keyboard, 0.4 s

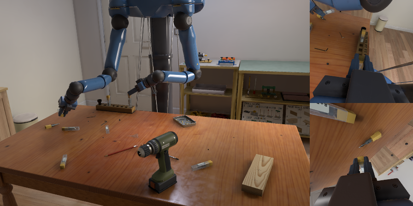R -574 546 1453, -56 77 30, -78 -37 -50, 17. L -173 477 1617, -81 52 28, 34 2 94, 16. Base. Camera 1367, -1 32 95, 100 3 0

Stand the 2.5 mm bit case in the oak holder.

R> x4 L> f9 x16
